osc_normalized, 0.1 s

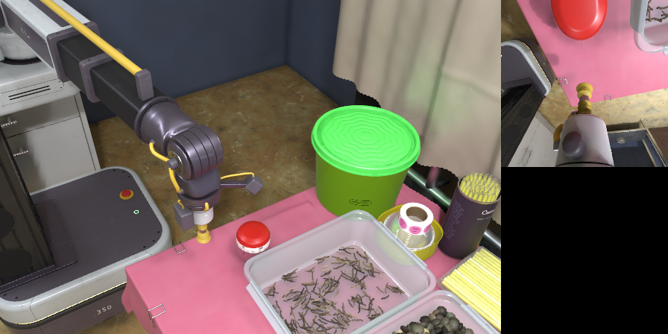R 176 -707 79, 0 0 -100, 0 -100 0, 40. Camera -32 -1232 730, 38 65 -66, 86 -50 0

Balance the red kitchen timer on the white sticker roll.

[0.039, -0.001, 0.000, -0.007, -0.012, 0.000, -1.00]
